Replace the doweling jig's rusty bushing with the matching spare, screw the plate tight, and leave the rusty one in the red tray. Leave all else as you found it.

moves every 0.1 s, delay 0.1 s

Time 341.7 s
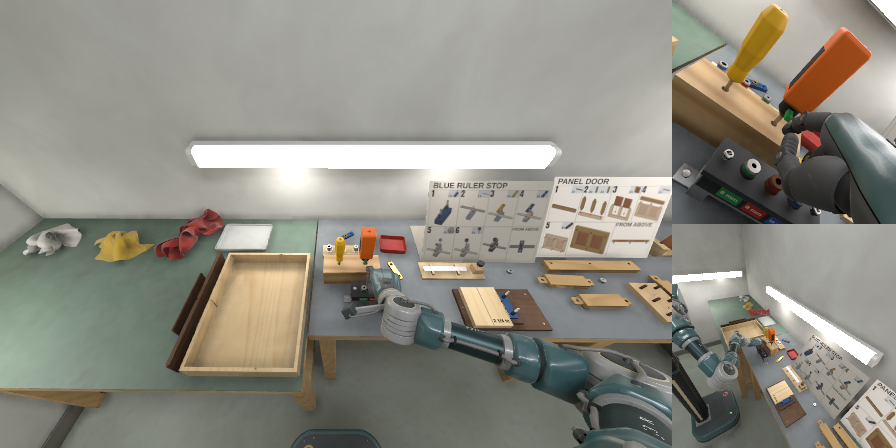C545 R529656334499597526500474597000t533578595i529610621m505540564r490537559l478538555e605604264 E500545

hold
R499500499
R499500500
R499499504
R499497508500501499500
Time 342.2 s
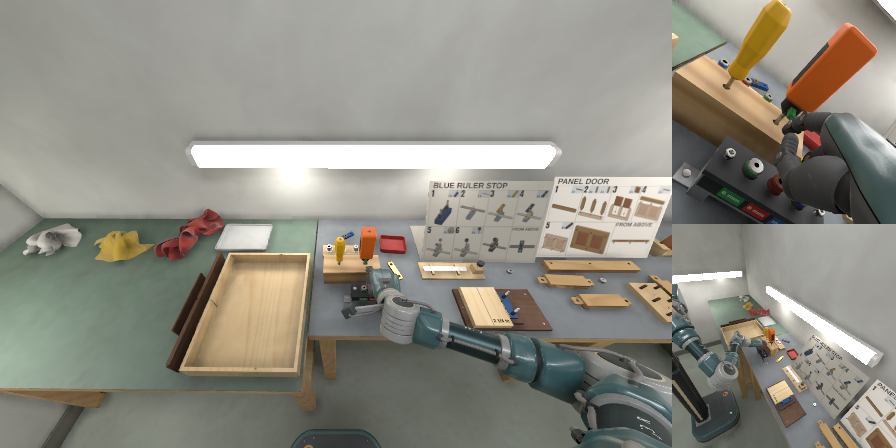C545 R529657335499597526500474597000t533578595i529610621m505540564r490537559l478538555e604605264 E500545

R499497509
R498498509
R499499509
R500499509i500502499
R499499505i500502500
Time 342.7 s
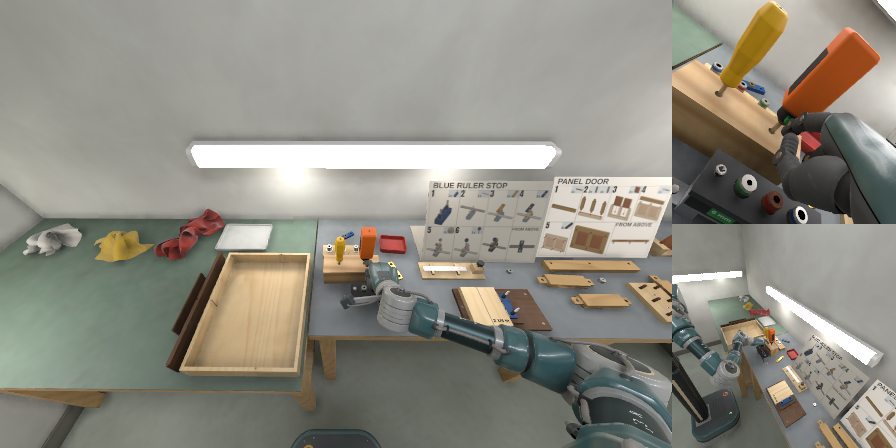C545 R529656340500597526501474597000t533578595i529609621m505540564r490537559l478538555e603605267 E500545

Ri500502500
hold
Ri501504499
Ri501504498
hold
R500499499
R499497493i501506498
R499494487i501506498
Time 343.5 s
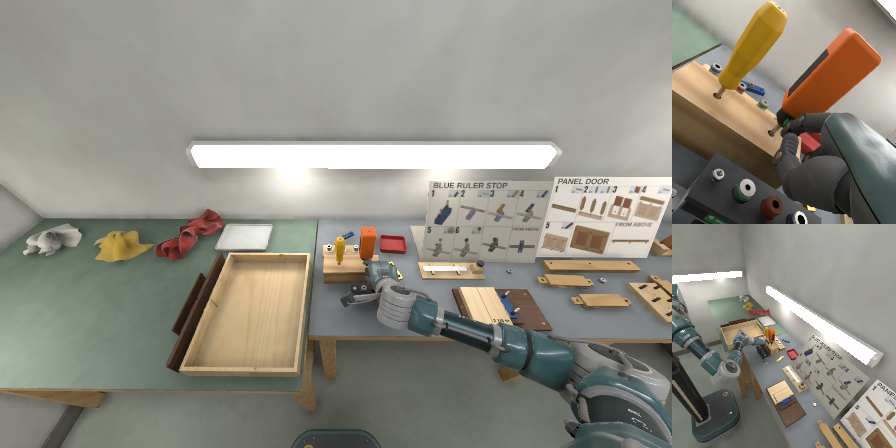C545 R529656341500597526500474597000t533578595i529607622m505540564r490537559l478538555e603605267 E500545

R499493487495500500500
R499494491490500500500i500499500
R499494494487499500500i499498501
R499494495486499500500e502487512
R499494496488500500500
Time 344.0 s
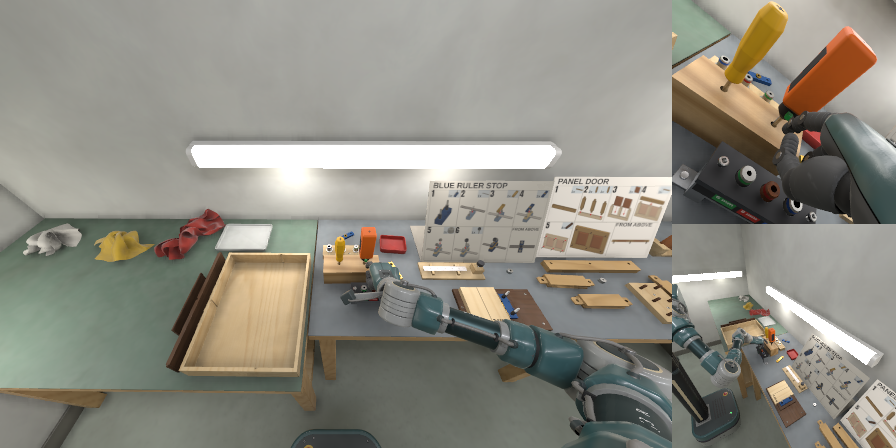C545 R529654336500599514500486599000t533578595i529611621m505540564r490537559l478538555e604602268 E500545

R499495496491500500500i500499500
hold
hold
hold
hold
